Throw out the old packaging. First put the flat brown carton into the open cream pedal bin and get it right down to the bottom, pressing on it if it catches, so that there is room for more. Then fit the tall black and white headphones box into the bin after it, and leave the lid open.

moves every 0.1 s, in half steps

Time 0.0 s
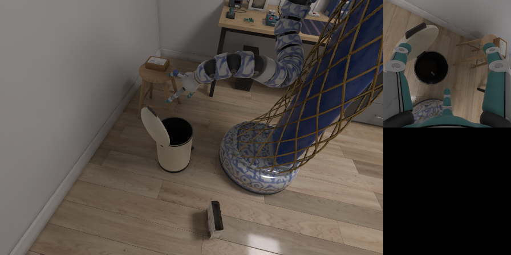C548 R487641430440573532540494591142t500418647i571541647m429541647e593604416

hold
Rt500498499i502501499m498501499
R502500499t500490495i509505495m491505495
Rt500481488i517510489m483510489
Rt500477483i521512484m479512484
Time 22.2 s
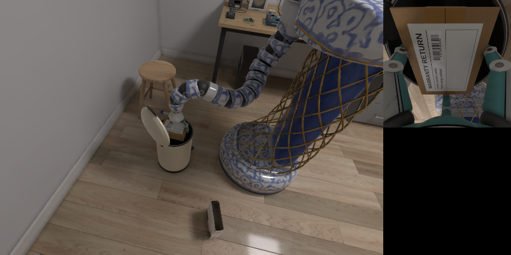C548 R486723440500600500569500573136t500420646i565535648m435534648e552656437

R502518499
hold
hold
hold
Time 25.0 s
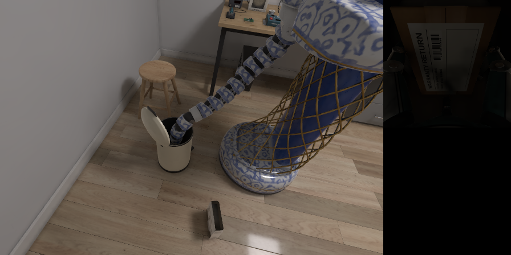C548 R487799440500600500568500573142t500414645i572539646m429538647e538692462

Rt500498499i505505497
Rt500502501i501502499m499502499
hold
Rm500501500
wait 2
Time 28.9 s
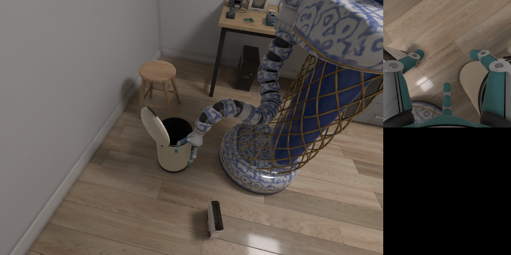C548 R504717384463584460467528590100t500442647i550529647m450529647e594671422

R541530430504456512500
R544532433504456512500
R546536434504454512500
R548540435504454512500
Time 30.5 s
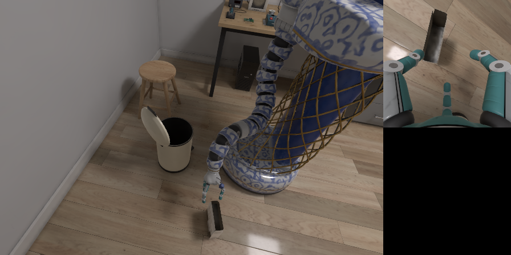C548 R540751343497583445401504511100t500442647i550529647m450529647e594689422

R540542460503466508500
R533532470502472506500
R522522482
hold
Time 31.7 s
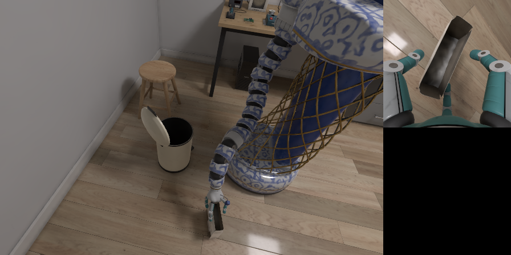C548 R547769329504584446400500492100t500442647i550529647m450529647e583692418

R503554466e446498482
R508544473t500510500i492495500m508495500e457496484
R505526482t500508500i490494500m510494500
R508514494t500506500i490494500m510494500
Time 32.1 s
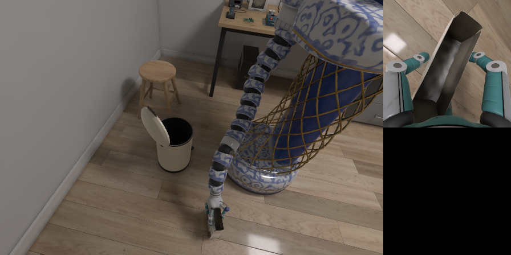C548 R547777324504584446400500492078t500453647i540524647m459524647e574691415

R505502497t500510500i491495500m510494500
Rt500504499i496497499m504497499
Rt500509498i492494498m509494498
Rt500514497i486489496m514490496
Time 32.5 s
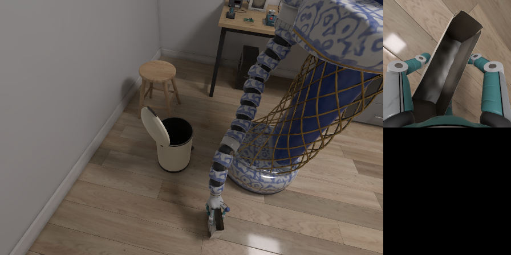C548 R548777323504584446400500492069t500456647i535522646m465522646e575691415

R500490500t500514497
R500472500t500518496i486488496m513488496
R500450500t500519496i490488496m509489497
R500430500t500517497i492486497m506490498
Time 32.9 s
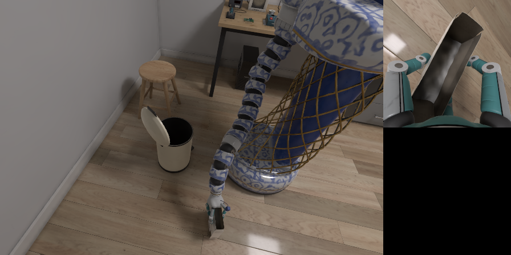C548 R548772323504584446400500492062t500456647i530522646m471520645e577691415

R504422502
R498422501t500517496i493485496m505489497
R498438501
R501466502t500518496i494485496
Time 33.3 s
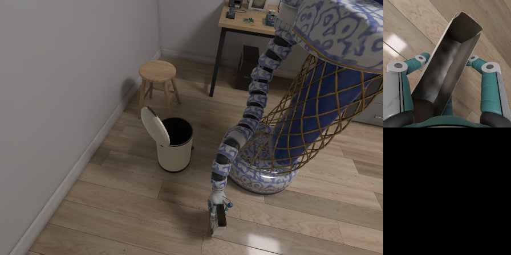C548 R548760324504584446400500492062t500454647i530520646m470519645e584689414

R500486500i495485497m504490498
hold
hold
Ri496484496m502490498
hold
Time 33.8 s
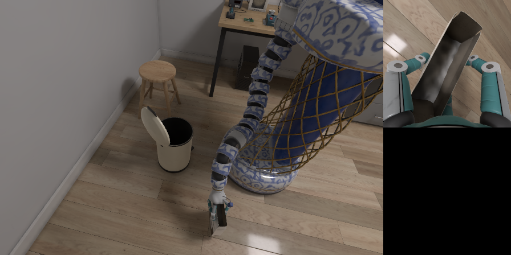C548 R548760324504584446400500492062t500454647i531520646m470519645e584688414

R502500499
Ri496485497m501489498
hold
hold
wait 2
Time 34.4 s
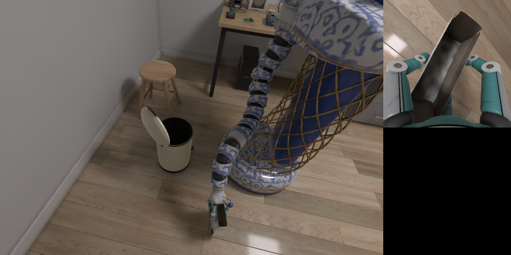C548 R548760323504584446400500492062t500454647i531519646m470518645e584688414

Re500512503
hold
Re496520505
hold
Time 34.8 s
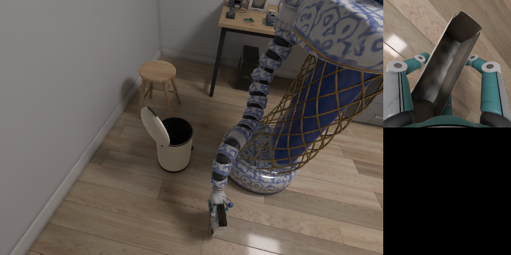C548 R548760323504584446400500492062t500454647i531519646m470518645e584690415

Re493516507
hold
Re490514510
hold
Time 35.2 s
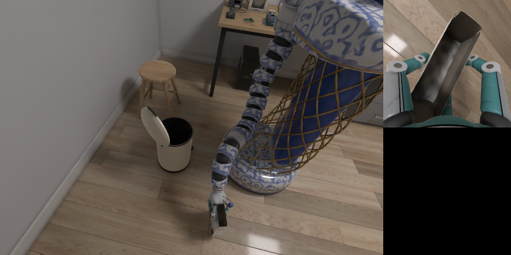C548 R548760323504584446400500492062t500454647i531519646m470518645e583692416

R501498502e487514509
Re487510509
Re485510510
hold
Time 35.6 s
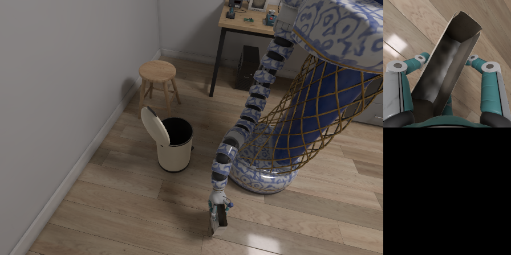C548 R548760323505584446400500492062t500454647i530519646m470518645e581694417

Re484506509
hold
Re482504510
Re481502508
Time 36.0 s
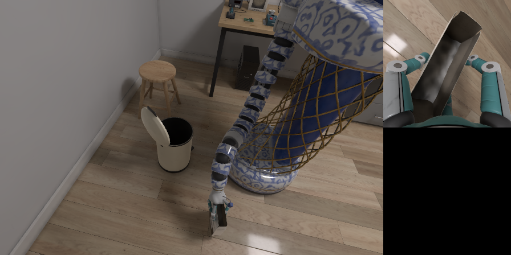C548 R548760323504584446400500492062t500454647i530519646m470518645e579695418

Re480500509
Re478500510
hold
Re478496510
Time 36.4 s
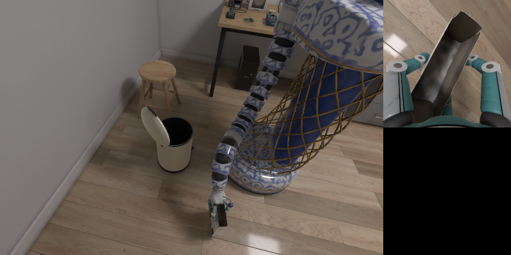C548 R548760323504584446400499492062t500454647i530519646m470518645e577696420

R500496500i496486497m500489499
Re483492507
hold
Re483490504
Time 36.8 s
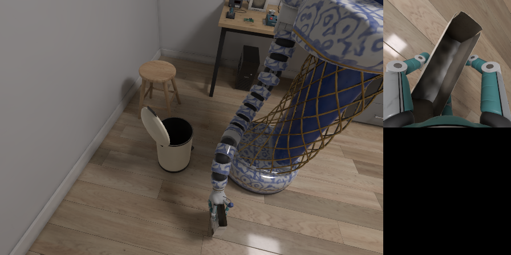C548 R548760323504584446400500492063t500454647i530519646m469518646e574695421

hold
Re486488505
hold
Re487486502
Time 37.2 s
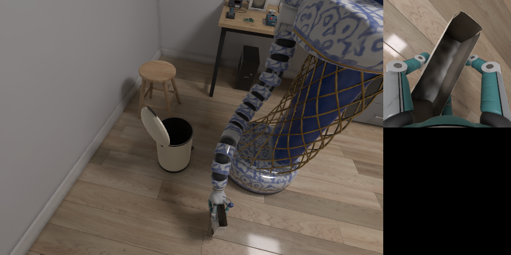C548 R548760323504584446400500492063t500454647i530519646m469518646e572693422

hold
Re491484501
hold
Re493482497
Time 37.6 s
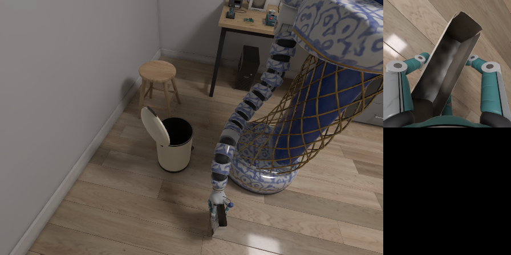C548 R548760323504584446400500492063t500454647i530519646m469518646e571691422

hold
Re496480498
hold
R496486505
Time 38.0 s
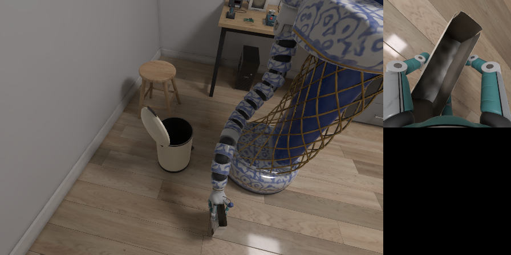C548 R548760323504584446400500492063t500454647i530519646m469518646e570688422

R492458513494500499500
R486426522489498498500e463478555
R478398532485498496500e448474575
R478380535483496497500e444468580
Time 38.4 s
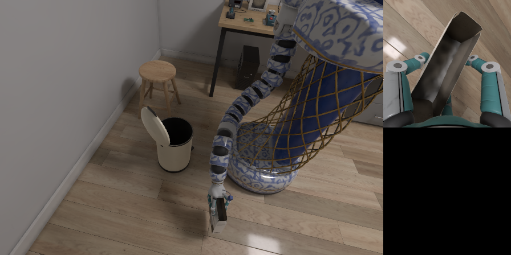C548 R545747327505580441400500491063t500454647i530519646m469517646e565685430

R476370539481496497500e442464582
R474372547482496495500e443464586
R470374555482496495500e443462586
R465374558485496496500
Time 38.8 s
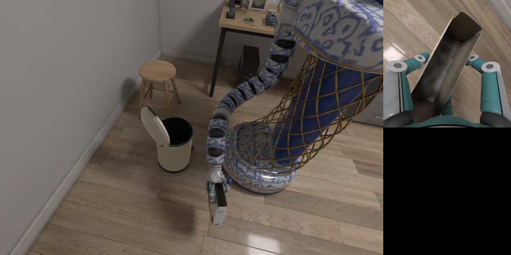C548 R541726335507574433401500489063t500454647i530519646m469517646e556679444

R459376563485494496500
R454384571488494496500
R450390576488494496500
R445398585491496497500e449458584
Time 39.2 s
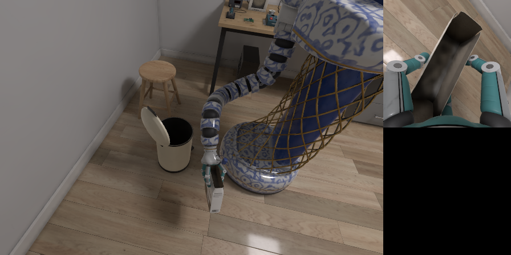C548 R534707347510569428401501487063t500454647i530519646m469517646e547672458

R442402589491494497500e451460583
R439408594493494497500e451458583
R435416599496494498500e454462581
R434424605499494498500e456462580
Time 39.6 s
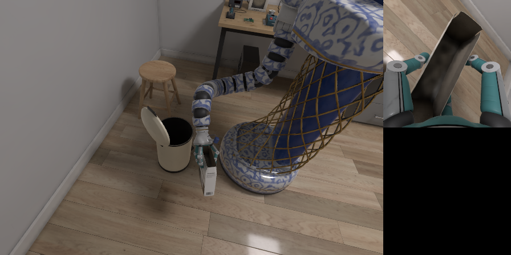C548 R524691363513566426401501484063t500454647i530519646m469517646e539665472

R432432608e457464579
R430444612503494498500
R428452613506496498500
R429462618510494500500
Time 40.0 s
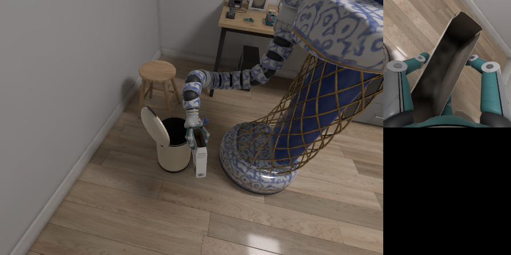C548 R512683382516568428402502481063t500454647i530519646m469517646e532659485

R430472620511496502500e468462569
R430484624514496502500e470462569
R429494622517496503500e473462563
R429502622519496503500
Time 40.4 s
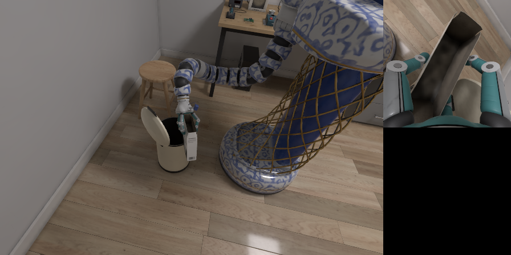C548 R500681403516574434402502479063t500454647i530519646m469517646e527653496

R429506622519496503500
R431512621519496503500
R435510616519498503500
R444508602517498503500
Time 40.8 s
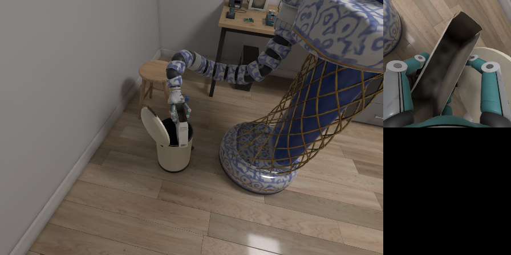C548 R490683421516580442403502477063t500454647i530519646m469517646e524649504

R453506584514500502500
R466504560511498502500
hold
R492498513
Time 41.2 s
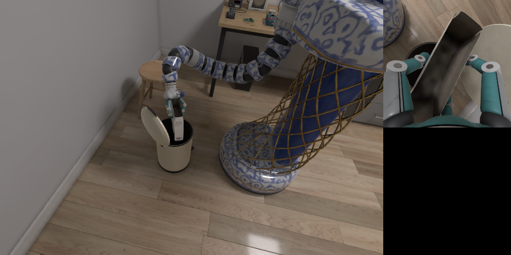C548 R484684433515584447403503476063t500454647i530519646m469517646e522646508

hold
hold
hold
R497522500
R494550502
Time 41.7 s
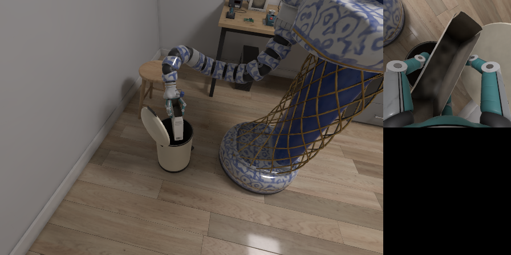C548 R483685433515584448403503476063t500454647i530519646m469517646e522646508

R494584502503500500500
R496606501
R498620501
R500624500
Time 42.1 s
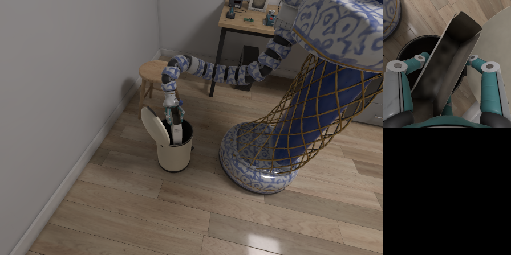C548 R482702433515584448403503476063t500454647i530519646m469517646e524656505

R501626502501502502500e527562486
R502626499
R501626502
R498624501
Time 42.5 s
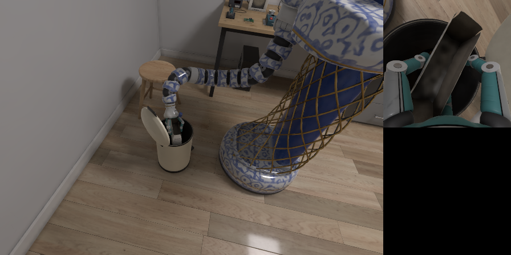C548 R482724433515584448403503476063t500454647i530519646m469517646e529668503

R500624500
R503622500
R503612500
R502596499
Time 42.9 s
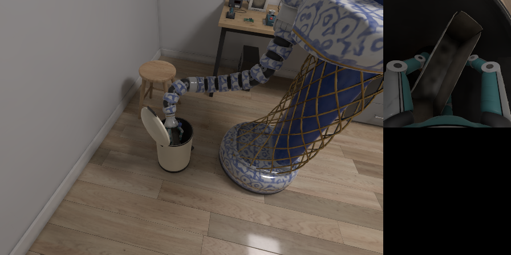C548 R482745433515584448403503476063t500454647i530519646m469517646e531678498

R503576500
R500556500
R500540500
R502530499
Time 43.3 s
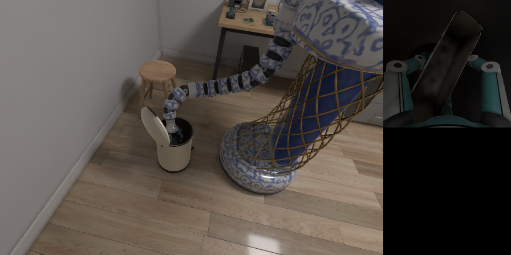C548 R482757433515584448403502476063t500454647i530519646m469517646e532684494

R501516502
hold
R501504502
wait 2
R500504500t500511499i497495499m500496500
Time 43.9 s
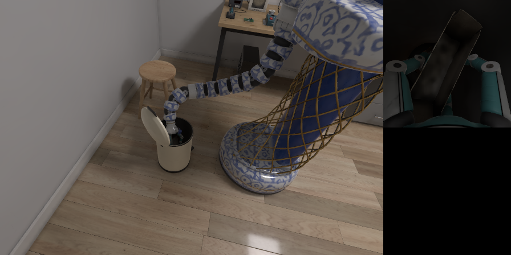C548 R482759433514585449403502477063t500453647i531518646m470517645e532684494

Rt500501500i499500500m500500501
Rt500498500i502501500m498501500
Rt500497500i504502500m496502500
Rt500491500i514507500m484508500
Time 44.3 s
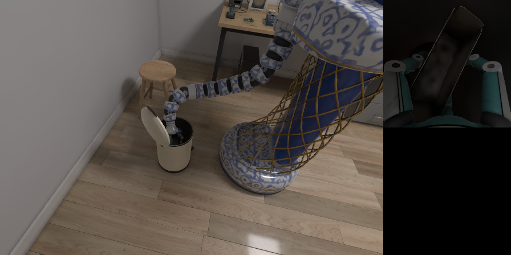C548 R482760433514585449403503477070t500449647i534520646m468519646e532685493

Rt500485499i518509500m479511500
Rt500491500i514507501m485508501
Rt500501500m493504500
hold
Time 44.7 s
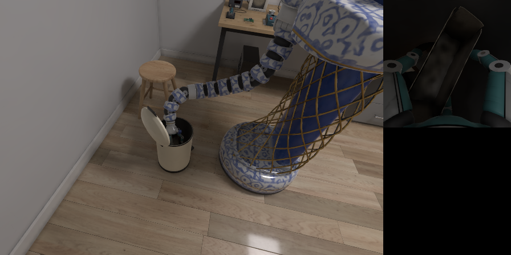C548 R482760433514585449403502477100t500440647i549528647m451528647e532685493

hold
R502494499
R500490500
R500478500
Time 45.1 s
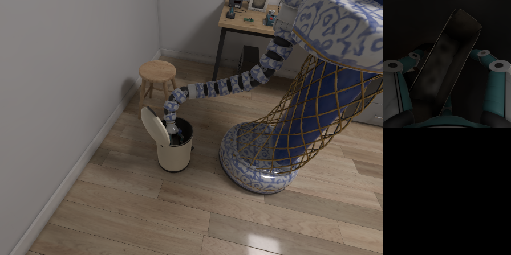C548 R482759433514585449403502477099t500442647i550528647m450529646e532684494

R500466500
R500448500
R500434500
R500418500t500489500i510506500m490506500
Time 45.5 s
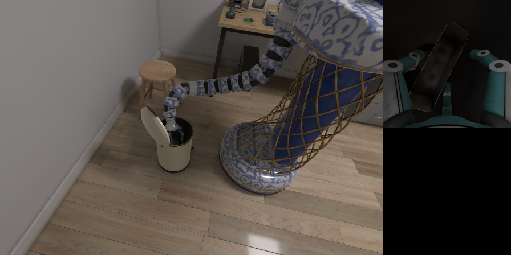C548 R482750433514585449403502477100t500442647i550529647m450529646e532682496

R502406499t500487500i511507500m489507500
R501394502
R499380506497498500500m496502500e483432531
R494374519493500497500e479428544
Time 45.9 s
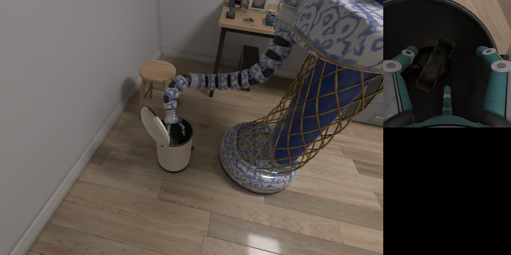C548 R482731434514585448403502477125t500429647i560535647m439535647e531674501

R489376540485500496500
R483386563477500492500
R477396582469498490500
R474404592466498490500
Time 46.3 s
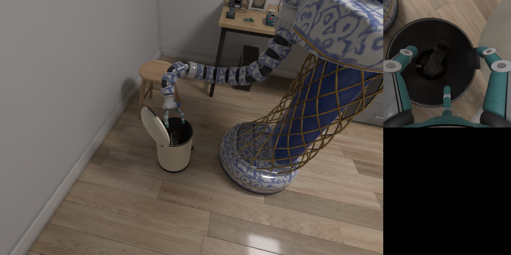C548 R479712445517576438403503477125t500429647i560535647m439535647e528665513

R475412593466498490500
R475428583470500492500
R481442567475500493500
R486460544482500495500
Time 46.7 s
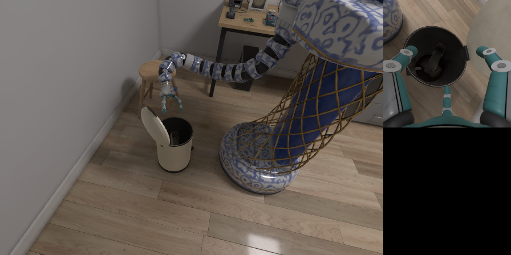C548 R475699458520564426403503476125t500429647i560535647m439535647e524662525

R494478523
hold
hold
hold
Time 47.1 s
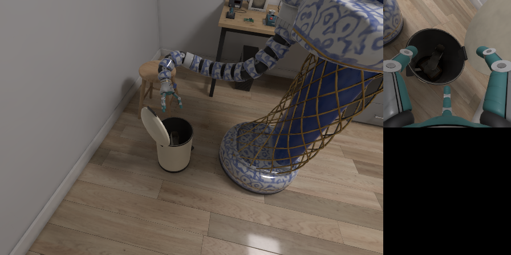C548 R475698460521561424403503476125t500429647i560535647m439535647e524661527

hold
hold
hold
hold
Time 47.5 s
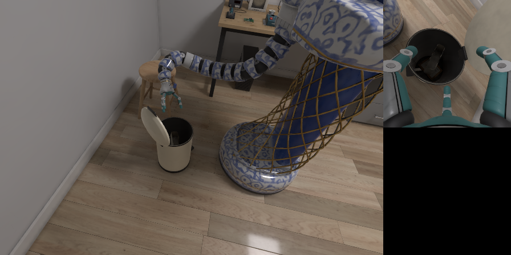C548 R475698460521561424403503476125t500429647i560535647m439535647e524661527

hold
hold
hold
hold
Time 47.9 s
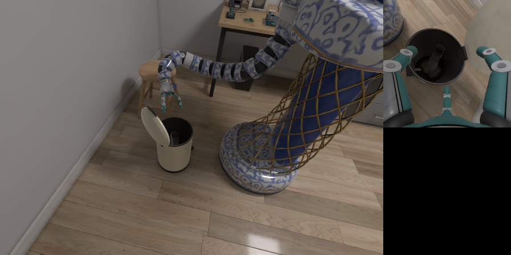C548 R475698460521561424403503476125t500429647i560535647m439535647e524661527

done
